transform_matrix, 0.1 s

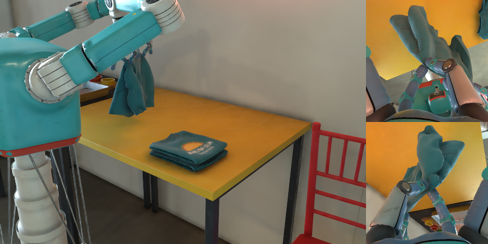R 365 -74 281, 17 9 -98, -46 89 0, 2, tips 0 -6 123, 97 0 107, 0 9 122, -61 0 124. L 476 19 279, -18 -12 -98, 56 -83 0, 1, tips 0 6 123, 94 0 109, 0 -8 121, -48 0 123. Base. Camera -270 -1207 534, 57 74 -36, 79 -61 -1
right matrix: -0.874 -0.456 0.170 0.365 -0.447 0.890 0.087 -0.074 -0.191 0.000 -0.982 0.281; gripper: 0.002; thumb: 0.000 -0.006 0.123; index: 0.097 0.000 0.107; middle: 0.000 0.009 0.122; ring: -0.061 0.000 0.124
left matrix: 0.806 0.564 -0.181 0.476 0.551 -0.826 -0.120 0.019 -0.218 -0.003 -0.976 0.279; gripper: 0.001; thumb: 0.000 0.006 0.123; index: 0.094 0.000 0.109; middle: 0.000 -0.008 0.121; ring: -0.048 0.000 0.123
base: 0.000 0.000 0.000

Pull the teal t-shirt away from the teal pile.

right matrix: -0.858 -0.487 0.166 0.368 -0.478 0.874 0.093 -0.063 -0.190 0.001 -0.982 0.280; gripper: 0.000; thumb: 0.000 -0.003 0.121; index: 0.097 0.000 0.108; middle: 0.000 0.005 0.119
left matrix: 0.786 0.592 -0.178 0.475 0.579 -0.806 -0.126 0.035 -0.218 -0.004 -0.976 0.279; gripper: 0.000; thumb: 0.000 0.003 0.122; index: 0.096 0.000 0.107; middle: 0.000 -0.003 0.119
base: -0.001 0.002 -0.033
